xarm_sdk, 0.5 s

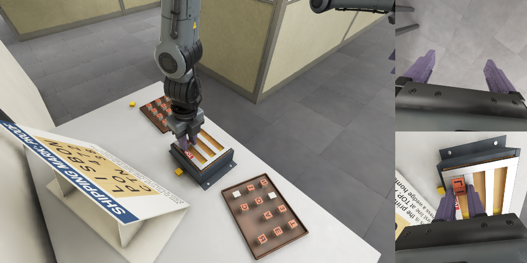R 36 -609 91, 0 0 -100, 35 94 0, 26. L 532 -57 217, 0 0 -100, 0 100 0, 94. Camera 257 -915 561, -34 57 -74, 87 50 -2
right.set_servo_cartesian([36.4, -608.9, 90.5, 179.9, 0.1, 159.7])
right.set_gripper_position(233)
left.set_servo_cartesian([531.5, -57.2, 216.9, 180.0, 0.0, -180.0])
left.set_gripper_position(850)

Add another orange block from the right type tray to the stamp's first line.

right.set_servo_cartesian([-33.2, -563.7, 128.9, 179.9, 0.2, 159.7])
right.set_gripper_position(305)
left.set_servo_cartesian([531.5, -57.3, 217.2, 180.0, 0.0, -180.0])
